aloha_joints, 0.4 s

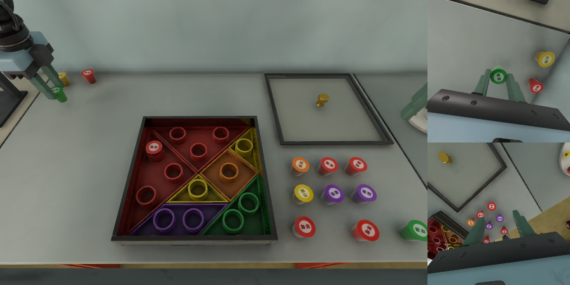R joints 140 70 -88 117 -75 104 -105, 427 -348 179, 0 1 -100, -43 -90 0, 60. L joints 136 46 -114 65 -75 81 -74, 628 416 67, 1 0 -100, 100 0 1, 34. Torso joints 329. Base. Head 0 55. Camera 211 0 419, 58 0 -82, 0 -100 0
[2.381, 0.798, -1.992, 1.130, -1.314, 1.417, -1.297, 0.31, 2.446, 1.223, -1.534, 2.048, -1.315, 1.809, -1.840, 0.54, 0.329, 0.000, 0.000, 0.000, 0.002, 0.958]

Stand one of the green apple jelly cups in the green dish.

[2.481, 0.839, -2.003, 1.523, -1.332, 1.408, -0.958, 0.30, 2.445, 1.223, -1.534, 2.049, -1.316, 1.808, -1.840, 0.54, 0.330, 0.000, 0.000, 0.000, 0.000, 0.956]
